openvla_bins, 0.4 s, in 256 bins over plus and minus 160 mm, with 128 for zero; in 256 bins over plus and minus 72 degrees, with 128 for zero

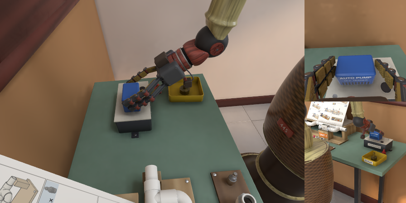R -69 -27 549, -80 47 37, -7 -69 72, 97. Camera 474, -5 -71 -70

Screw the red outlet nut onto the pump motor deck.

133 103 103 128 128 128 208
